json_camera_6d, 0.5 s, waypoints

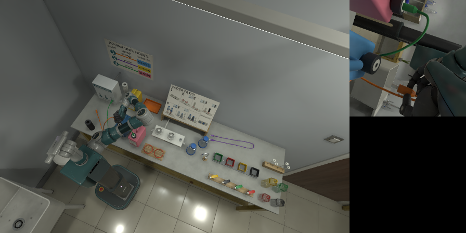R -486 22 1480, -90 41 14, 32 85 -42, 2, tips 18 36 105, 18 60 107, 7 45 63, -10 43 56, -22 42 51. Base. Camera 1631, 9 -46 -88
{"arm": {"position": [-0.486, 0.022, 1.480], "rotation": [0.294, 0.328, 0.898, 0.325, 0.849, -0.417], "gripper": 0.002, "thumb": [0.018, 0.036, 0.105], "index": [0.018, 0.060, 0.107], "middle": [0.007, 0.045, 0.063], "ring": [-0.010, 0.043, 0.056], "little": [-0.022, 0.042, 0.051]}, "base": [0.000, 0.000, 0.000]}

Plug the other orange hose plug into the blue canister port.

{"arm": {"position": [-0.465, 0.047, 1.504], "rotation": [0.274, 0.352, 0.895, 0.323, 0.843, -0.430], "gripper": 0.000, "thumb": [0.020, 0.057, 0.092], "index": [0.023, 0.039, 0.093], "middle": [0.007, 0.045, 0.063], "ring": [-0.010, 0.043, 0.056], "little": [-0.022, 0.042, 0.051]}, "base": [0.000, 0.000, 0.000]}
